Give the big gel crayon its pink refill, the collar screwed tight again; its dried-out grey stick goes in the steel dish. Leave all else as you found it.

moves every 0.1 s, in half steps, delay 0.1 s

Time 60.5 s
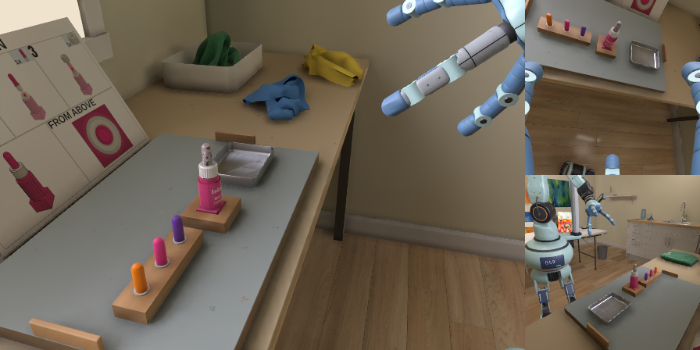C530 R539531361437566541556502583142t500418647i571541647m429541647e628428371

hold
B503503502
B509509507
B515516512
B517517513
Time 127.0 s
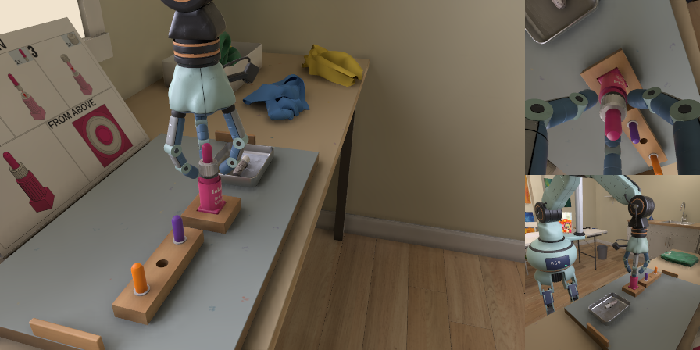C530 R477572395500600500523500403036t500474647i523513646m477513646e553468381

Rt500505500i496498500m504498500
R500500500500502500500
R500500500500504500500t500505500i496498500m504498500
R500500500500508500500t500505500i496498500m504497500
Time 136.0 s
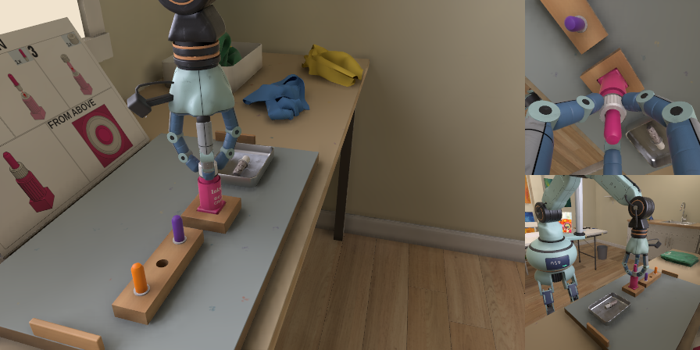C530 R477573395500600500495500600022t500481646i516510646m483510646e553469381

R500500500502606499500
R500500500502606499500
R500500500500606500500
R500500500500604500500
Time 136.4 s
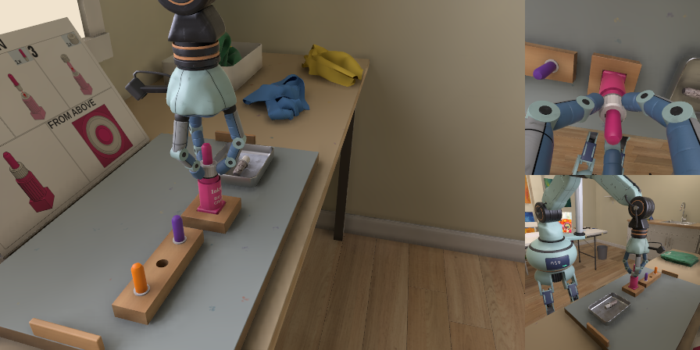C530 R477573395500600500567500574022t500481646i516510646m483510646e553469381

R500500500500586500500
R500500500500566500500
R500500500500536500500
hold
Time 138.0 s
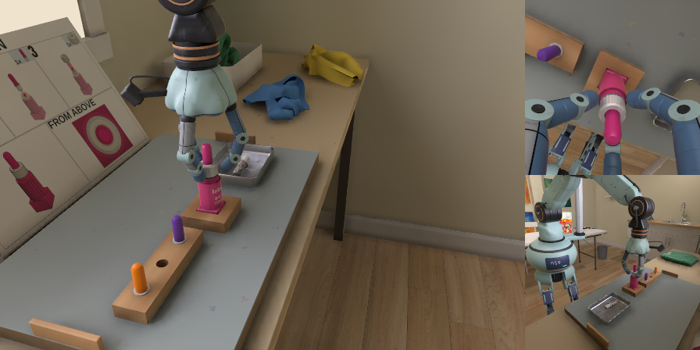C530 R477573395500600500526500596034t500475646i522513646m478513646e553469381

R500500500500396500500
R500500500500396500500
R500500500498396501500
R500500500498396501500
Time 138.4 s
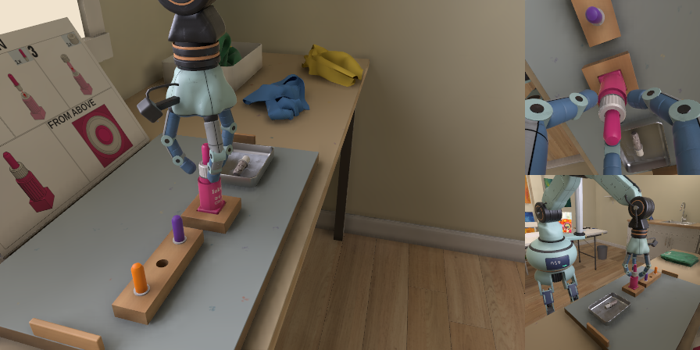C530 R477573395500600500450500587035t500474646i522513646m478513646e553469381

R500500500500396500500
R500500500500396500500
R500500500500396500500
R500500500500396500500
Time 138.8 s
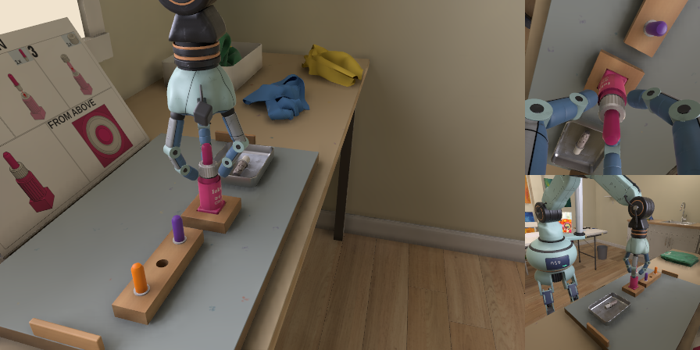C530 R477573394500600500404500527035t500474646i522513646m478513647e553469381

R500500500500394500500
R500500500500396500500
R500500500500394500500
R500500500500394500500
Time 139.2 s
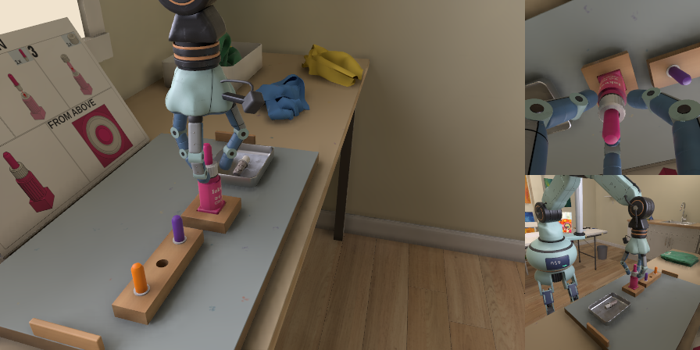C530 R477573395500600500413500451035t500474646i522513646m478512647e553469381

R500500500500394500500
R500500500500394500500
R500500500500398500500
R500500500500416500500
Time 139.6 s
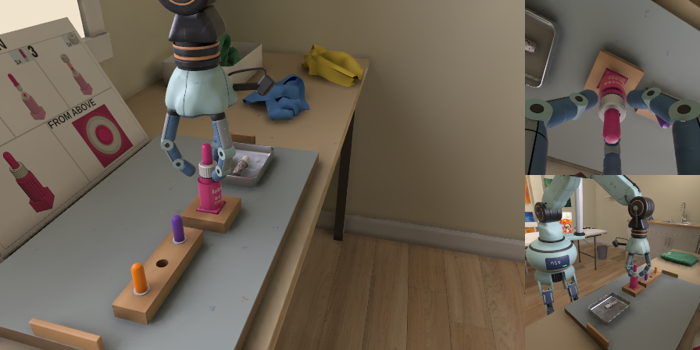C530 R477573395500600500474500404035t500474646i522513646m478512647e553469381

R500500500500436500500
R500500500500464500500
hold
hold
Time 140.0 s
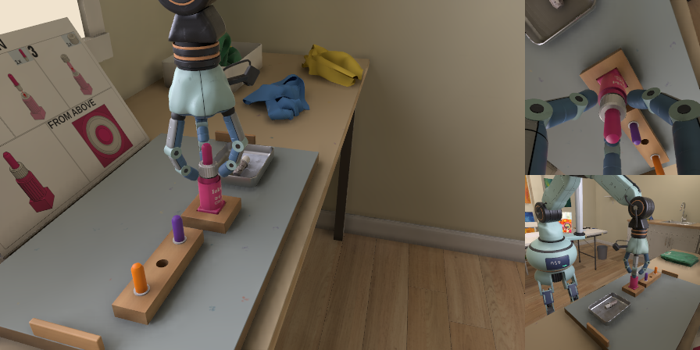C530 R477573395500600500522500402035t500474646i522513646m478513647e553469381

Rt500504500i496498500m504498500
R500500500500502500500
R500500500500504500500t500504500i496498500m504498500
R500500500500508500500t500504500i496497500m504498500
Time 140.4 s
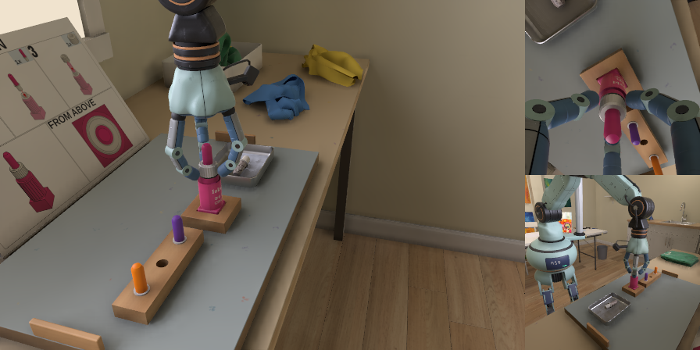C530 R477573395500600500522500402030t500477646i520512647m480511647e553469381

R500500500500524500500t500504500i496497500m504498500
R500500500500544500500t500505500i500499500m504498500
R500500500500570500500t500502499i496498498m503498498
R500500500500592500500t500505497i491496496m507495496
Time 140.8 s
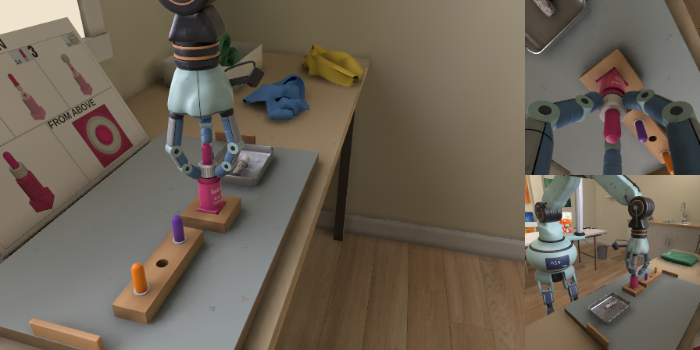C530 R477573395500600500504500400024t500480647i518510647m483510647e553469381

R500500500500602500500t500509495i486493493m511492493
R500500500500604500500
R500500500500602500500m511494494
R500500500500602500500
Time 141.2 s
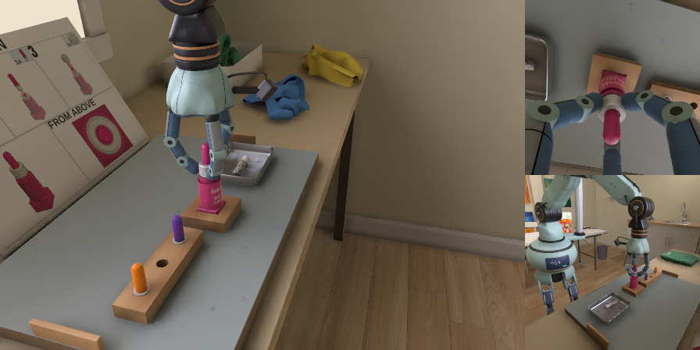C530 R477573395500600500437500423022t500481646i516510646m483509646e553469381

R500500500500602500500
R500500500500604500500
R500500500500604500500
R500500500500604500500
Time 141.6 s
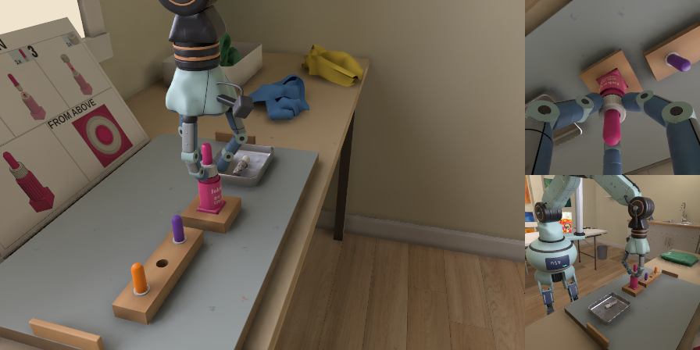C530 R477573395500600500401500489022t500481646i516510646m484509646e553469381

R500500500500602500500
R500500500500604500500
R500500500500604500500
R500500500500602500500
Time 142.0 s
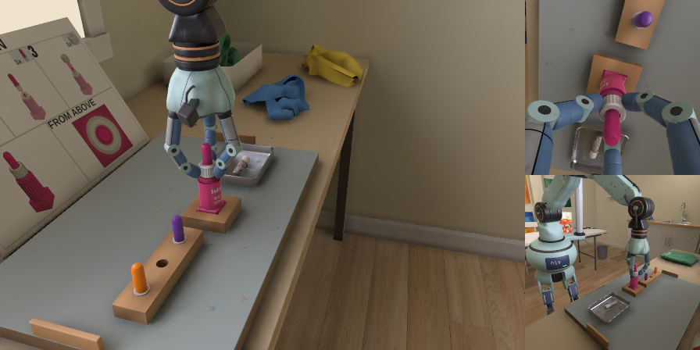C530 R477573395500600500422500562022t500481646i516510646m484509646e553469381

R500498500500602500500
R500498500500604500500
R500500500500604500500
R500500500500602500500
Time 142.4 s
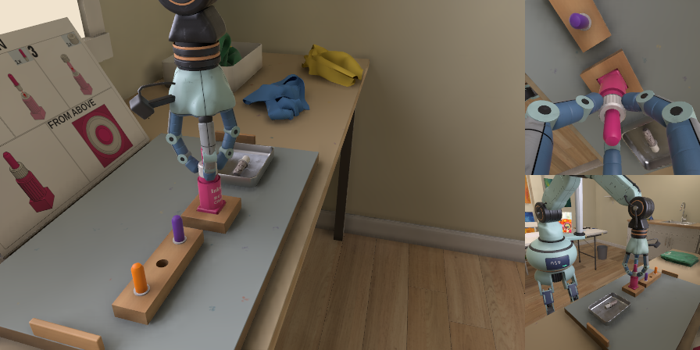C530 R477573395500600500487500599022t500481646i516510646m484509646e553469381

R500500500502598499500
R500500500502592499500
R500500500500586500500
R500500500500578500500
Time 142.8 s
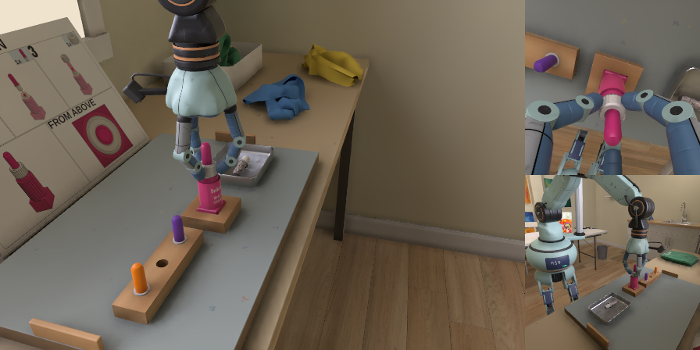C530 R477573395500600500557500582022t500481646i517509646m484510646e553469381

R500500500500568500500i486496494m509490495
R500500500500560500500
R500500500500552500500i485499494m507488495
R500500500500546500500
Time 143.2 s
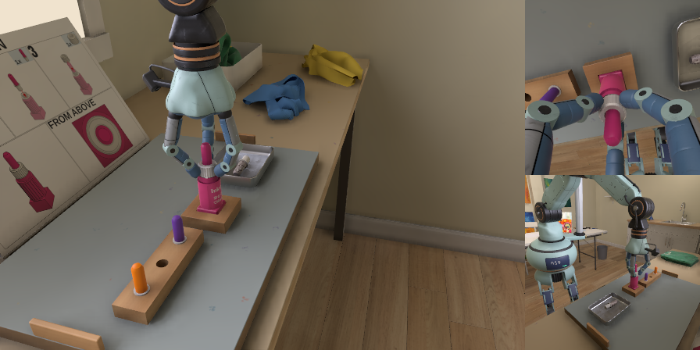C530 R477573395500600500590500543022t500481646i518506646m486512646e553469381

R500500500500538500500i485501495m506486495
R500500500500528500500
R500500500500516500500i484503495m505484495
hold
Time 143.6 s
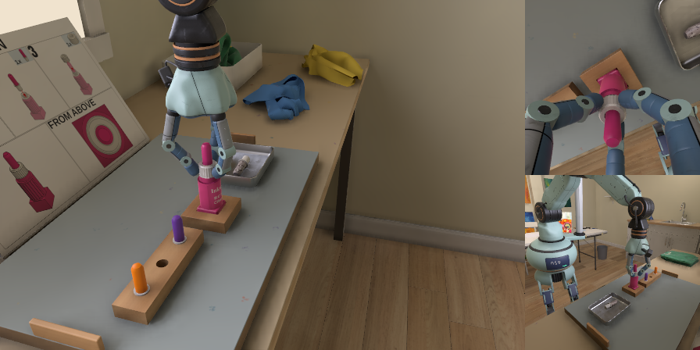C530 R477573395500600500599500516022t500481646i517505646m486513646e553469381

Ri485505495m506483494
hold
Rt500507498i492499497m507491496
Rt500502499i497500499m502496499
R501500497500500500500t500499500i501500500m499501500
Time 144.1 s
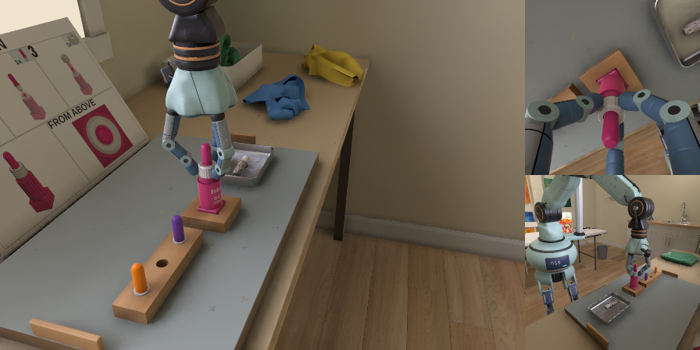C530 R477573395500600500599500514021t500481646i516506645m485513646e553469381

Rt500497500i503502500m497501500
R500498500500502500500t500495500i504503500m495502500
R498486501t500482500i516512501m483506500
R500472500t500477500i521516501m478509500
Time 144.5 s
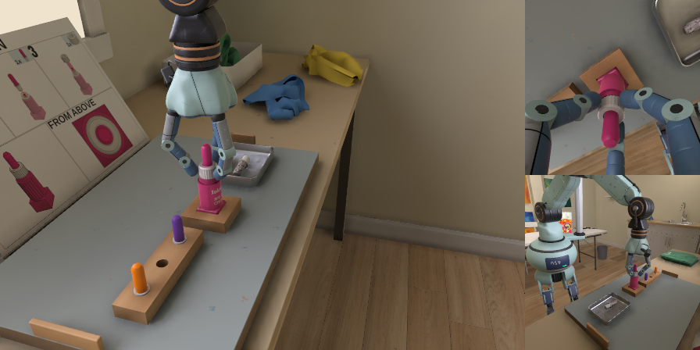C530 R478573394500600500599500514028t500477646i519507646m483515647e553469381

R500456500m481507500
R500446500i510508500
R504440501501498502500
R512438498502496508500
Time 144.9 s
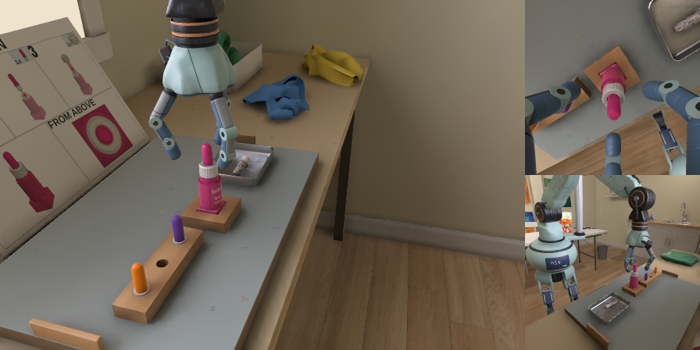C530 R477565394500600500599500514072t500455646i538521647m462523647e556465380

R527442494505494515500
R541448490505492524500
R547454490507490529500
R548456492509490529500
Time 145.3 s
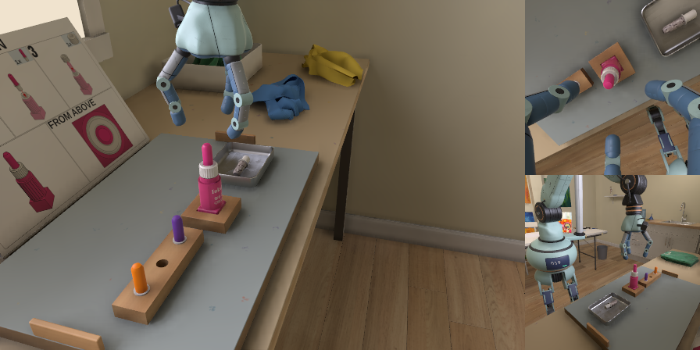C530 R482552393488599502598511518075t500454646i539522647m461523647e567452378

R545458490509490529500
R543460491508490527500
R536468493506492521500
R524478495505494515500
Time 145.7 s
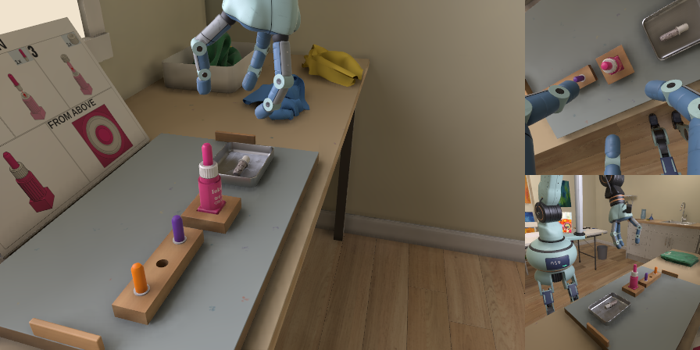C530 R492543392466594507591531527075t500454646i539522647m461523647e586438375

R510490497
R502496499501500502500
hold
R500500500
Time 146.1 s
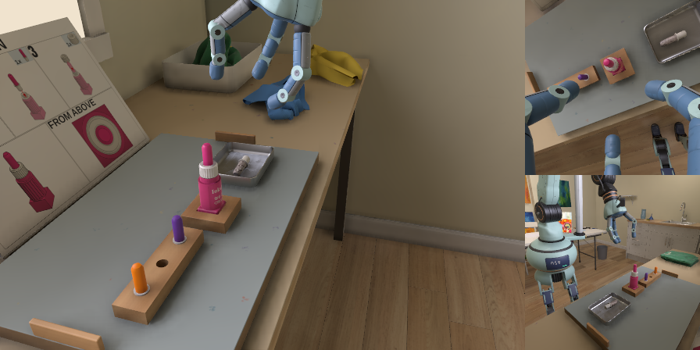C530 R495539391459591508588537530075t500454646i539522647m461523647e592435374

hold
hold
hold
hold
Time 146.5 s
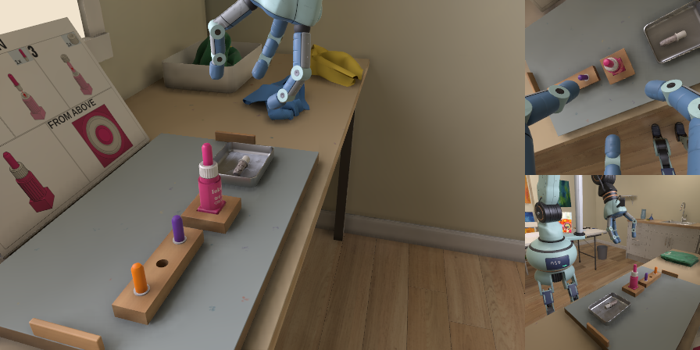C530 R495539391460591508588537530075t500454646i539522647m461523647e592435374

hold
hold
hold
hold
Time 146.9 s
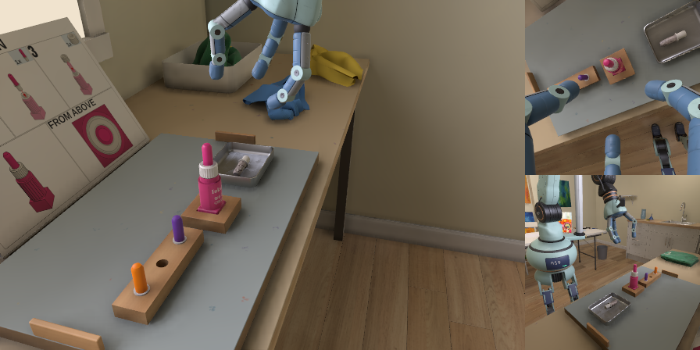C530 R495539391460591508588537530075t500454646i539522647m461523647e592435374

done
